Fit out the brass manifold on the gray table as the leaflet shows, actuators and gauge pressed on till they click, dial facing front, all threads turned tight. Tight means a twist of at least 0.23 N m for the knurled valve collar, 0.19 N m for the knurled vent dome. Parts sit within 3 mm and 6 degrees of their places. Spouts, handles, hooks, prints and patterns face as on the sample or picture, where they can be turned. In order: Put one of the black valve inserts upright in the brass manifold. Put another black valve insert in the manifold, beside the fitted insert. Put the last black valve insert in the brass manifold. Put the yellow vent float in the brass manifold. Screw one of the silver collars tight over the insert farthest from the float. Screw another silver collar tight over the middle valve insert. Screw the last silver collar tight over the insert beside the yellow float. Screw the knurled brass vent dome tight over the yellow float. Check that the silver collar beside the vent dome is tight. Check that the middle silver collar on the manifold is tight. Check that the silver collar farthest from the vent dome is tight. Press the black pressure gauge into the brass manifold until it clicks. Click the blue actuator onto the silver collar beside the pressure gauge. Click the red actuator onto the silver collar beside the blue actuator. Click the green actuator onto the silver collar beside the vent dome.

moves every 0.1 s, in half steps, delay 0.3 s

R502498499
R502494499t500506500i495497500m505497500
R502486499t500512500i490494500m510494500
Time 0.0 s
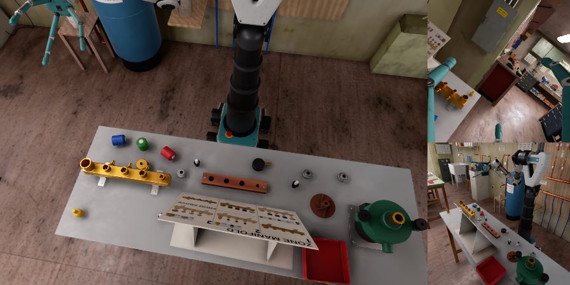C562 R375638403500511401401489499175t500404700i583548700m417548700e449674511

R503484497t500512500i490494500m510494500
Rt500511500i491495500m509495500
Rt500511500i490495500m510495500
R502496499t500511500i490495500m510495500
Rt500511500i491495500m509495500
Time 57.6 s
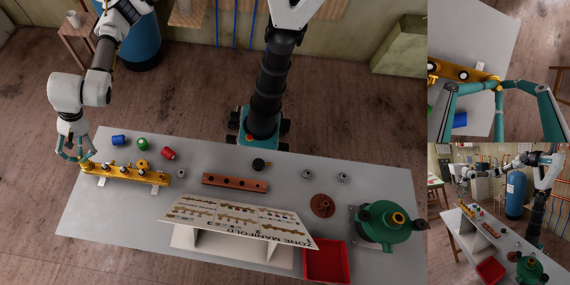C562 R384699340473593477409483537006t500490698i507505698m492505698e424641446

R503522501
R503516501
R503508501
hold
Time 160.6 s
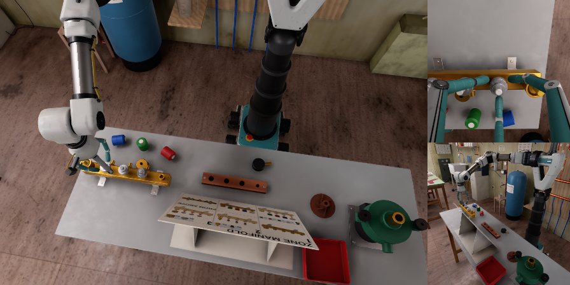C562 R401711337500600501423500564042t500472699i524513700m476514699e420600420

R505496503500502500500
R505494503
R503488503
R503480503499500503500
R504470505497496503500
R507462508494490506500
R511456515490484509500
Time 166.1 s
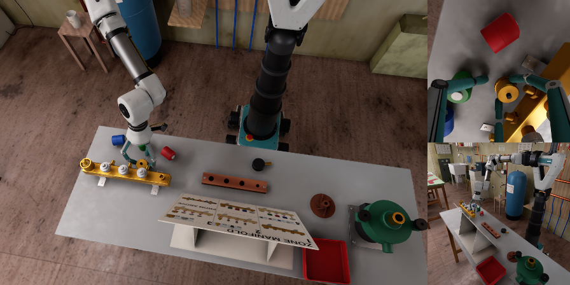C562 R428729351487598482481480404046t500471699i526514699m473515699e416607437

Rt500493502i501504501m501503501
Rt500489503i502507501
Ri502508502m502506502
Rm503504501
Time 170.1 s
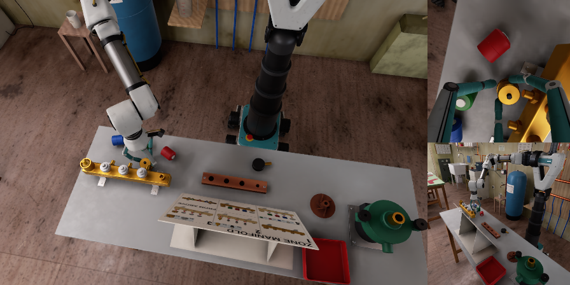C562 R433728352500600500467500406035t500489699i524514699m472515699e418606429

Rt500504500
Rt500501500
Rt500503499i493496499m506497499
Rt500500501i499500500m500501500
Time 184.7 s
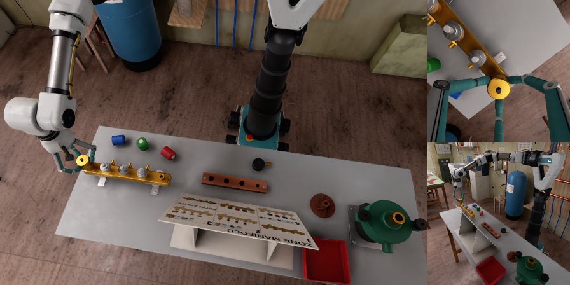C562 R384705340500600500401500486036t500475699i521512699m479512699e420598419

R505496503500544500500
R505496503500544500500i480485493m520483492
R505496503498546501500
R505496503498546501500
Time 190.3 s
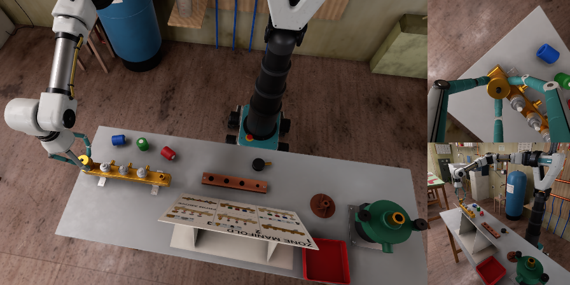C562 R384705340500600500600500507036t500475699i520513699m479512699e420603421

R505496503500638500500
R505496503500638500500e504502492
R506496504500638500500
R505496503500636500500e505494490
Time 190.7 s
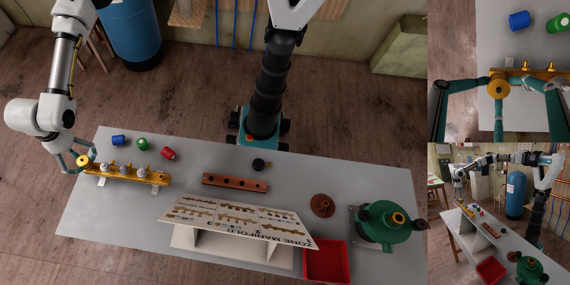C562 R384705340500600500565500424036t500475698i521513699m480512699e420602421

R505496503500636500500
R505496503500638500500
R505496503499638498500e504498488
R505496503499638498500
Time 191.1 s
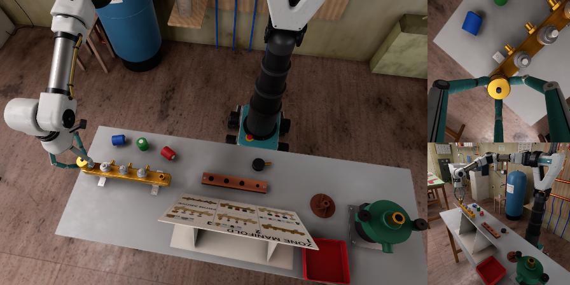C562 R384705340500600500499500400036t500475698i520513699m479512699e420601421

R505496503500636500500
R505496503500632500500
R505496503500606500500
R505496503500578500500e504500486
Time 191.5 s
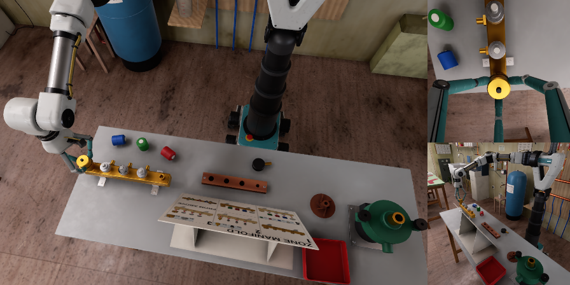C562 R384706340501600500425500434036t500475698i521513699m480512699e420600420

R505496503500556500500
R504496501500548500500
R504496501500546500500t500514497i481486493m518491494
R504496501500544500500t500515496i478485492m521489493
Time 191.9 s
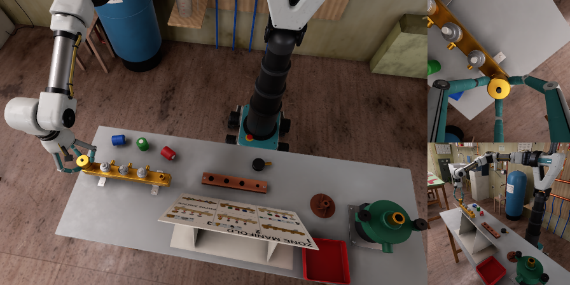C562 R384706340500600500401500489036t500475698i521513699m480512699e420600420

R503496503500490500500t500516495i477485491m522489492
hold
Ri478484491
hold
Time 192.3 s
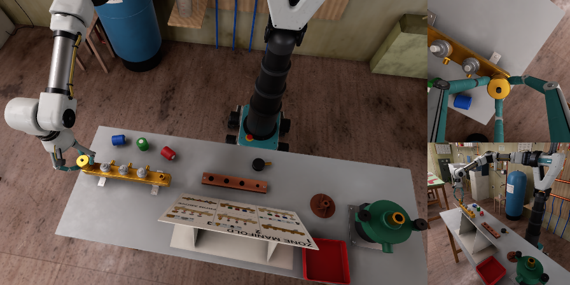C562 R384706340500600500401500516036t500475698i521513699m480512699e420599420

hold
R505496503500522500500t500513497i482487494m518491495
R505496503500544500500t500514497i480486493m519490494
R504496501500562500500t500515496i479486492e505500490
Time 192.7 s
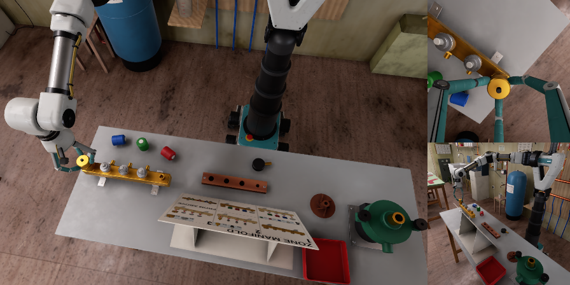C562 R384706340500600500400500502036t500475698i521514699m480512699e420600420

R504496501500566500500m520489493
R504496501500566500500
R504496501500566500500
R504496501500566500500t500516495i477485491m521489492e506498485
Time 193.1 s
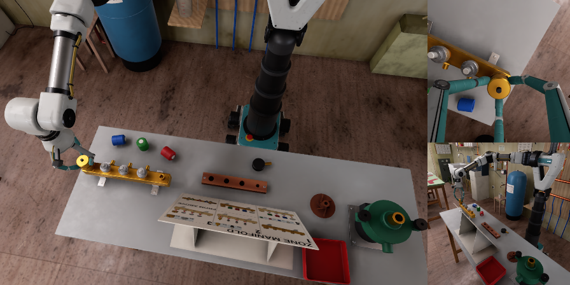C562 R384706340500600500404500528036t500475698i521513699m480512699e420600420

R504496501500562500500t500518494i474483489m524487491
R504496501500544500500t500516496i477484491m521488493
Ri477484491
Rt500518495i474482490m524487491
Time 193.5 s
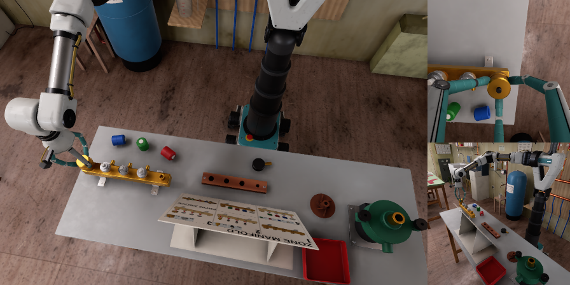C562 R384706340500600500422500563036t500476698i521513699m480512699e420599420

Rt500520494i471481488m527485490
Rt500522493i470480487m528484489
R503496501500504500500t500521494i471481488m527485490
R503496501500534500500t500519495i473482489m525486491
R503496501500568500500i474482489m524487491
R503496501500594500500t500517495i475482490m523487492
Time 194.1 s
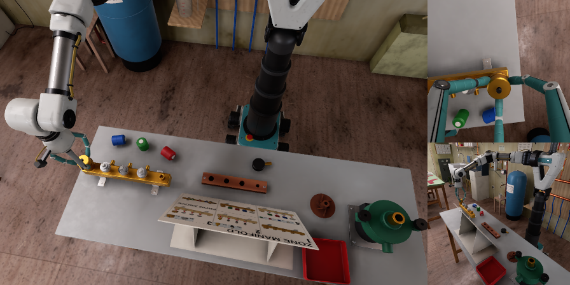C562 R384706340500600500432500574035t500476698i520514699m480512699e421598419

R503496503500598500500t500513496i481487493m517490494e503498491
R503496503500574500500t500504499i493495498m506497498
R503496503500534500500t500499500i500501500m499500500
R503496503500470500500t500499500i501501500m499501500
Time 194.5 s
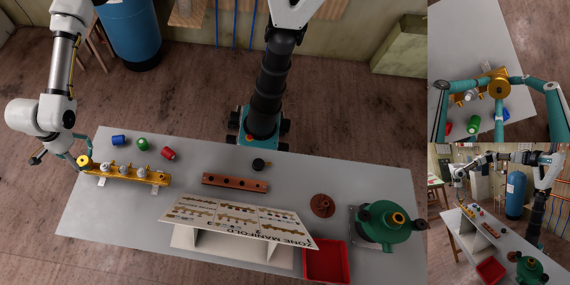C562 R384706340500600500459500591035t500476698i520514699m480512699e421598419

R503496503498414501500t500498500i501501500m498501500
R503496503498378501500t500498500i502500500e501512496
R503496503498366501500t500495500i506502500m495503500
R503496503501362502500i505501500m495503500
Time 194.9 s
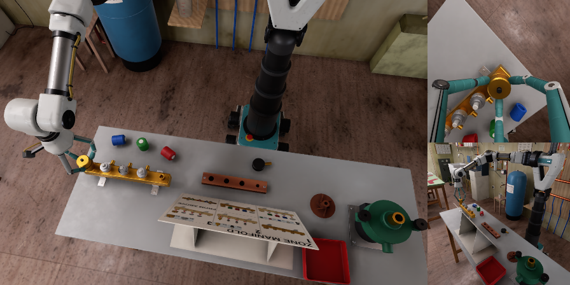C562 R384706340500600500484500599039t500474698i522516700m478513699e421598418

R503498503501362502500t500496501e503512495
R503498503500362500500i501499500
R503496503498362501500e501506497
R503496503498362501500
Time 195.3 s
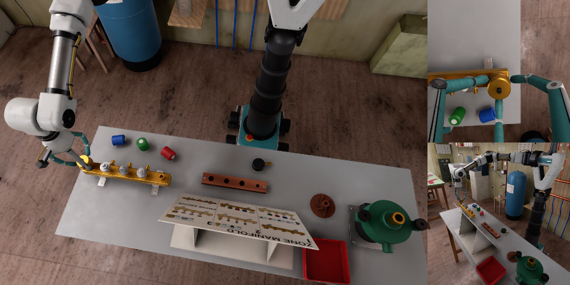C562 R384705340500600500420500560049t500470698i527517700m473516699e420599420

R505496503498362501500
R503496503500362500500e504512492
R503496503501362502500
R503496503501362502500e504508492
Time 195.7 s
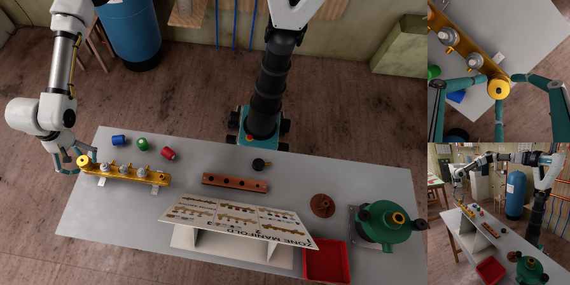C562 R384706340500600499402500481052t500468699i528517700m472517699e420600420

R503496503501362502500
R503496503500362500500e505504490
R503498501500362500500
R504496501498362501500
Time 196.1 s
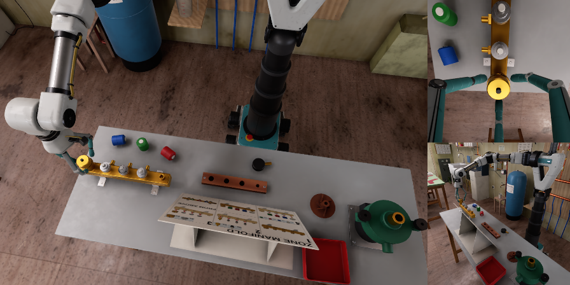C562 R384706340500600500448500415052t500468699i528516700m472517699e420601421

R504496501498362501500
R503496503498362501500e503508495
R501496504501362502500
R503496503501362502500
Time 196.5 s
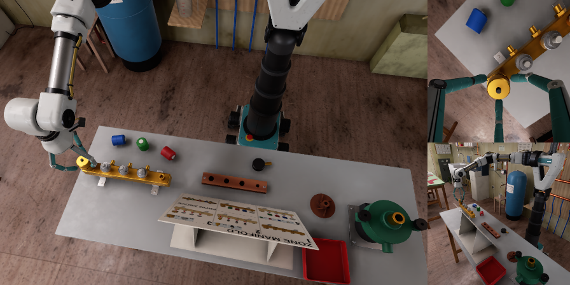C562 R384706340501600500528500404052t500468699i528516700m472517699e420601421

R505496503501360502500e504506488
R505496503500362500500
R503496503498362501500
R503498503498362501500
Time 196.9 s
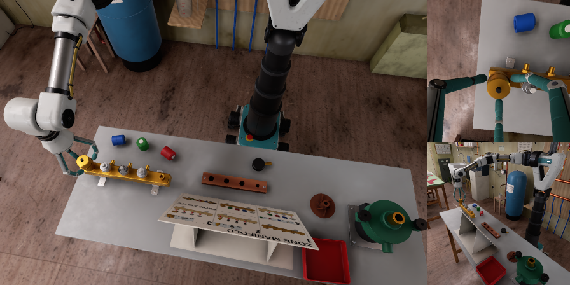C562 R384706340500600500594500466052t500468699i528516700m472517699e420603421

R503498503498362501500t500503500i497498500m502499500e503506495
R503496501501362502500t500505500i495497500m504497500
R504494501499370503500t500505500
R505496503500408500500t500505500i495497500m504497500
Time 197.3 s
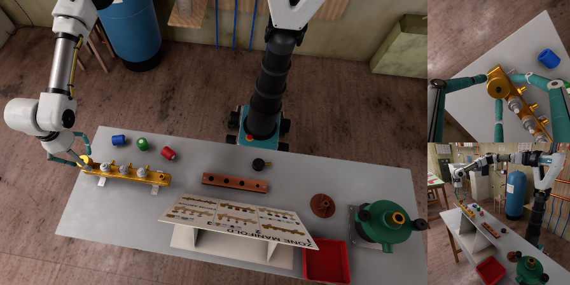C562 R384706340501600500593499537052t500468699i528516700m472517699e420603421

R504496505500452500500t500505500i495497500m504498500
Rt500501500i500499500m504498500
Rm504498501
Rt500502499i498497499m500499500
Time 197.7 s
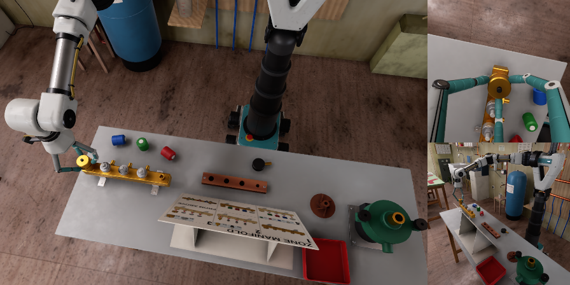C562 R384706340500600500542500591042t500473699i523514700m476514699e420604422

R503496501500508500500t500509497i487492496m508495497
R503498501500546500500t500516496i478487493m516490494e505502490
R503496501500590500500t500518495i476486492m520488493
R503496503500624500500t500518495m520488493e504498492
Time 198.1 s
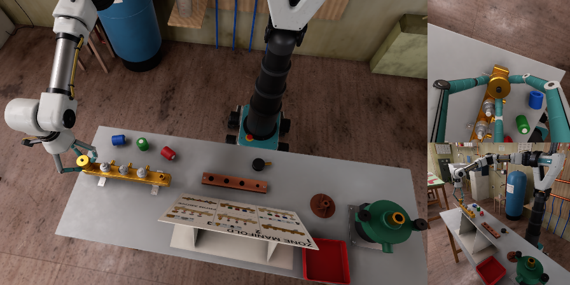C562 R384705340500600500535500594039t500473700i523514700m479512700e420604421

R503496503500636500500i476485491m520488492
R503496503500638500500t500519494i475484490m522487491
R503496503500638500500t500522493i473482489m525486490e503500491
R503496503500638500500t500524492i470480487m528485488
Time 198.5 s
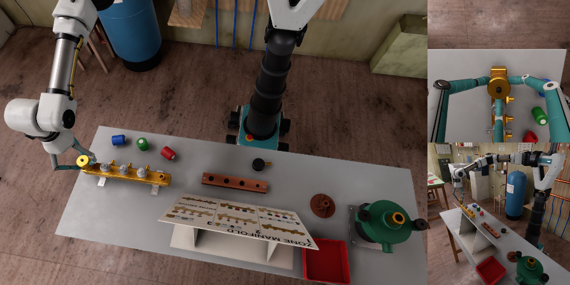C562 R384706340501600500571499570036t500476699i521514700m480512699e420603421

R503496503500638500500m528485489
R505496503500638500500t500523493e504498486
R505496503500638500500m527484489
R505496503499638498500
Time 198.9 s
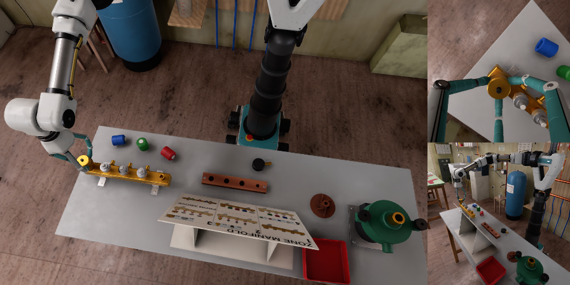C562 R384706340500600500600500495035t500476699i521514699m480512699e420603421

R505496503499638498500
R505496503499638498500e504498486
R505496503502638499500
R505496503502638499500
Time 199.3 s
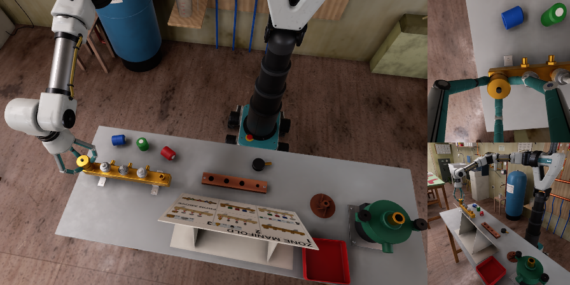C562 R384706340500600499555499417035t500476699i520514699m480511699e420602421

R507496502500640500500
R507496502500640500500e504500492
R507496502500638500500
R504496501500638500500i471479487m528485488
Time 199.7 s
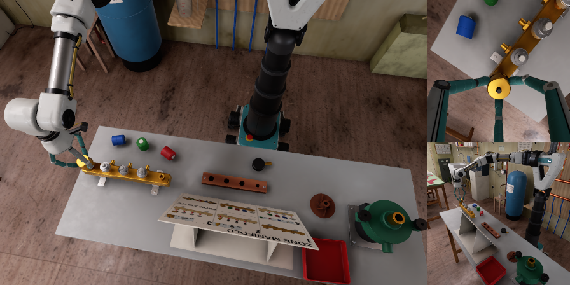C562 R384706340500600500486500401035t500476699i520514699m480512699e420601420

R504496501500634500500e505500490
R504496501500612500500
R504496501500584500500
R504496501500556500500
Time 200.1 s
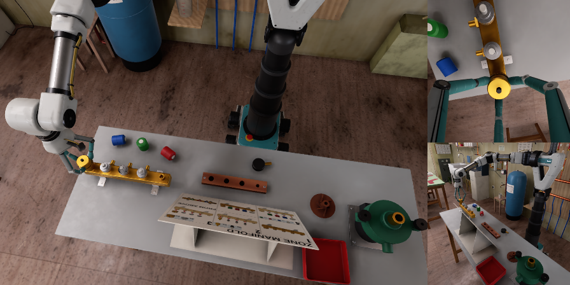C562 R384706340500600500417500444035t500476699i520514699m480512699e420600420

R504496501498536501500
R504496501498524501500
R504496499500520500500
R504496499500520500500i469481487m526483489
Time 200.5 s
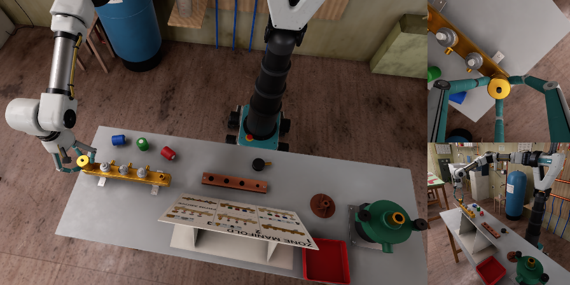C562 R384706340500600500400500498035t500476699i521513699m481513698e420600420

R504496499500520500500
R503496501500498500500
R503496501500490500500m525482489
hold
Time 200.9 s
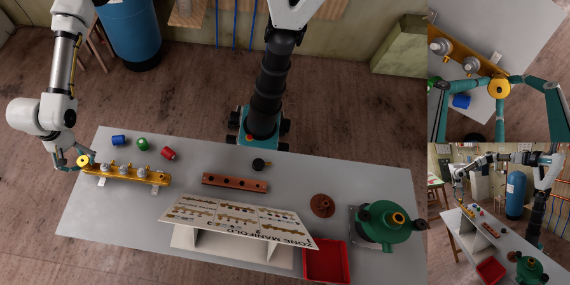C562 R384706340500600500401500512035t500476699i522512699m482513698e420600420

hold
hold
R505496503500512500500t500525492i466478485m529481487
R505496503500526500500t500527491i463477483m532480486
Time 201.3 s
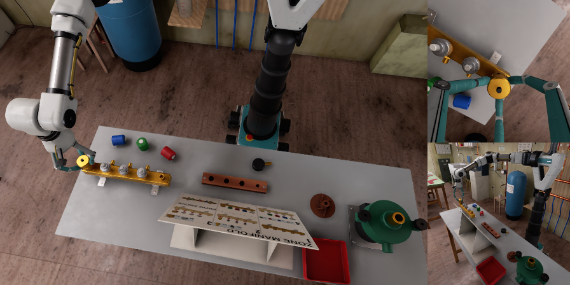C562 R384706340500600500401500511035t500476699i521513699m481512698e420600420

R504496501500536500500t500528491m532479485
R504496501500536500500i462478483
R503496503500494500500m531478485
hold
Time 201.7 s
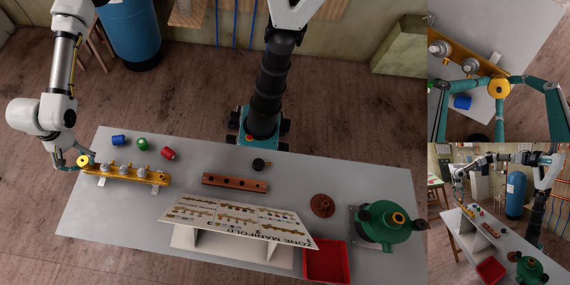C562 R384706341500600500401500517035t500476699i522513699m482513698e420600420

Rt501528491
hold
hold
R505496503500514500500t501525492i468478485m530483487
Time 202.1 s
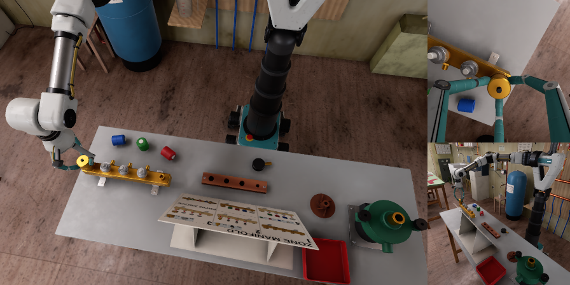C562 R384706340500600500402500521035t500476699i521514699m480511698e420601421

R505496503500528500500t501519495i475482490m523487492
R505496503500538500500t501519495
R503496503500540500500i471482489m522484491
R503496501500540500500t501523493i466482486m524480489
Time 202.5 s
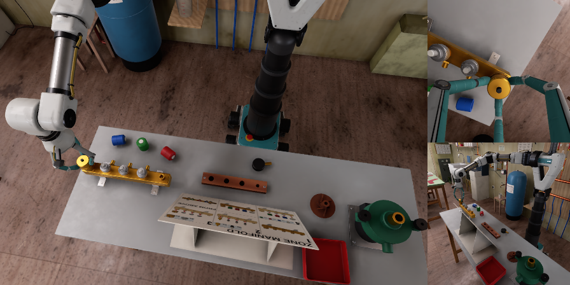C562 R384706340500600500403500524035t500476699i521513699m481512698e420601421

R503496501500538500500t501526492i460483484m525477488e505496484
R503496501500498500500t501528491i458485483m524475487e504504494
Rt501527491i456487483m521473487
Rt501527491i456488483m520472487
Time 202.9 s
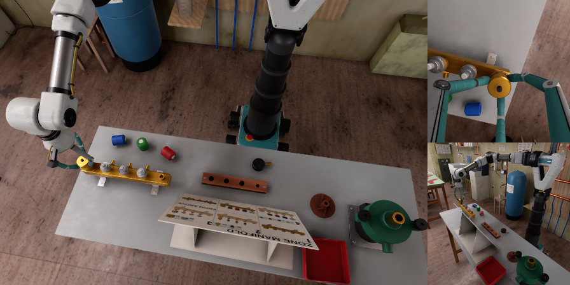C562 R384706341500600500410500543035t500475699i525509700m485514698e420601421

Rt501527491
hold
Rt501523493i465485487m520478490
R502496499t500510498i484495496m508490497
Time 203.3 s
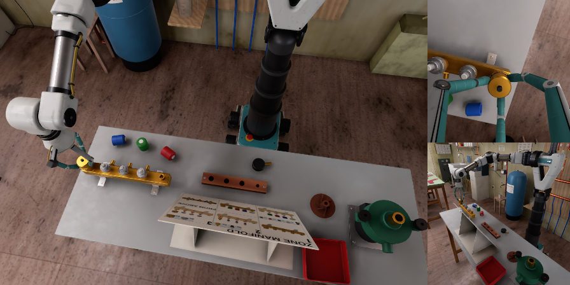C562 R384706341500600500409500541035t500476699i525510700m485514698e420601421

R503496495t500499500i500500501m499500500
Rt500499500i501501500m499500500
Rt500498500i501501500m499500500
R504496499500502500500t500499500i502501500m500500499
Rt500496500i504503500m498501500
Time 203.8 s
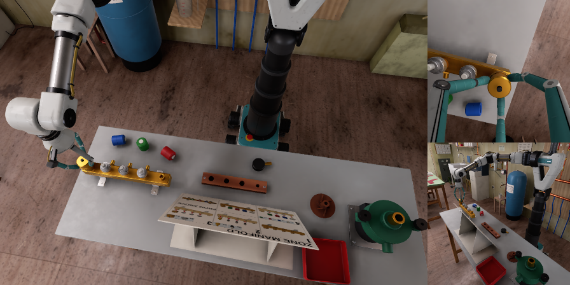C562 R384706341500600500409500541039t500474699i525511700m483515699e420601421

R504488501500502500500t500493500i505505500m491502500
R503480501i503505499m489501500
R503460503m491501500
R504442505m497500500
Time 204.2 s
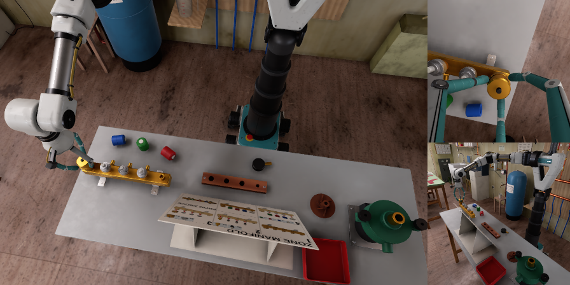C562 R384706340500600500409500542045t500470699i528513700m479517699e420601420

R504436505
R503442503
R503462503
hold
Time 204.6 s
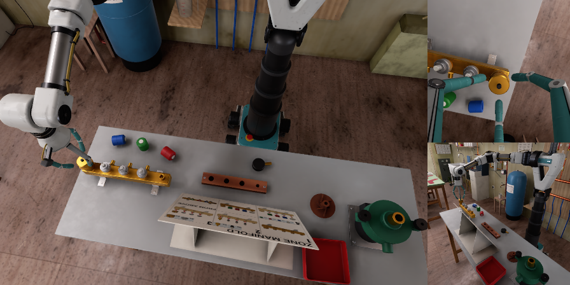C562 R384699340500600500410500543057t500466699i530517699m470518699e420599421

hold
hold
hold
hold
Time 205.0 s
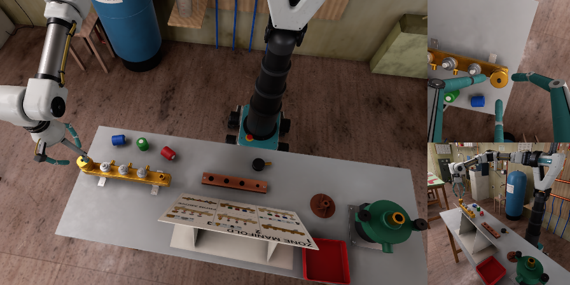C562 R384693340500600500410500543056t500466699i530517699m470518699e419597423

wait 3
R504496501
Re498552507
hold
Re497556509
Re497556509
Re497558509
Re497556509
Re497556509
Re497556509
Re497556509
R503496503
hold
hold
R515502501498502501500t500504500i496498500m503498500
R531508498498504501500
R558518496500508500500t500504500i496498500
R575526492500510500500t500503500i497499500m503498500
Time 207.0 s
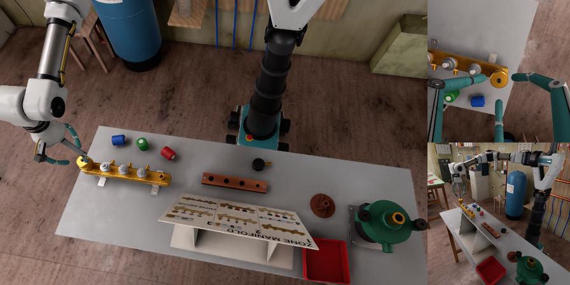C562 R384693340500600500410500543056t500466699i530517699m470518699e419597423

R579538491500512500500t500503500i496498500m504498500
R567546493500510500500t500511497i486492496m514492497
R546554498t500501500i499500500m500500501
R523556501t500500501i501500501m499500501e507520483
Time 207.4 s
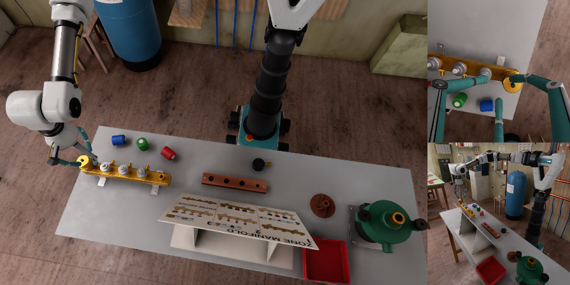C562 R394697338500600500412500547046t500471699i525515699m474515699e419598424

R509550501t500500502i500500502m500500502e508516479
R503538501i497498501
R503520501498502501500t500505500i496498500
Rt500505500i501501500m504497500
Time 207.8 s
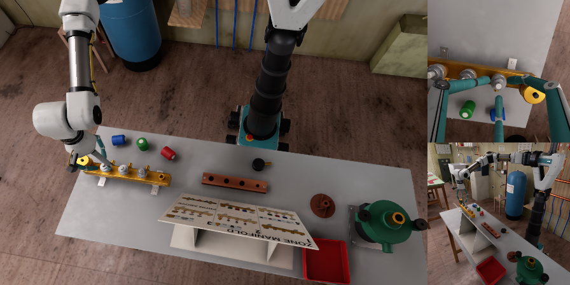C562 R401707338500600500413500550039t500474699i522512699m477513699e419601423

Rt500505500i501501500m500499500
R501498504501502502500t500508497i488493496m512493496
Rt500517493i476486491m523487490
Rt500518493i476486491m524486490
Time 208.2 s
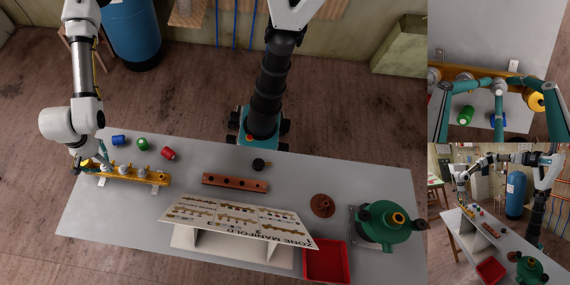C562 R401711337500600499414500551031t500479700i520511700m481511700e420602421

R503496503500500500500
Rt500518494
Rt500520494i475486490m525486490
R503496503500502500500t500520493m526485489
R503496503500510500500t500521493i474485489m527485489
R503496503500522500500i473485489m527484489
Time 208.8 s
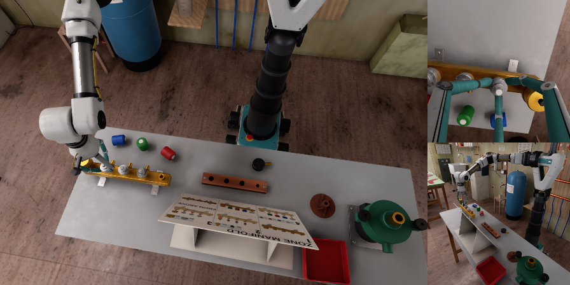C562 R401711337500600500414500551027t500480698i517510699m483510699e420602421

R501496504500530500500t500522492i472484488m527483488
R501496504500532500500i471485488m527482488
R501496502500532500500t500525491i467485486m529480486
R503496501500534500500i466486486m528479486
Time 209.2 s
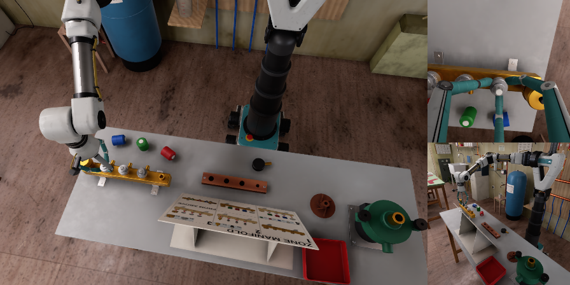C562 R401711337500600500418500558026t500480698i518509699m484511699e420602421

R501496502500534500500i465488485m526477486
R501496502500534500500i463489485
R501496502500528500500i462490485m524474486
R501496502500520500500
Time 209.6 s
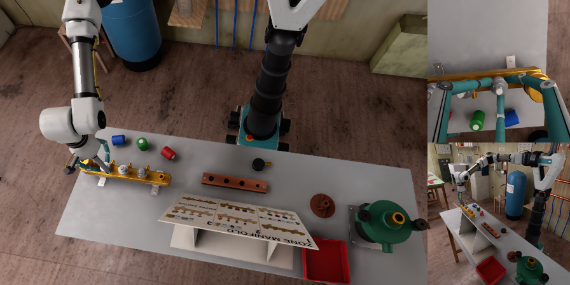C562 R401711338500600500431500572026t500480698i520506699m487513699e420602421

R501496502500514500500i462492485m523473486
R503496503500498500500i461494485m522471486
hold
Ri460496485m522469486
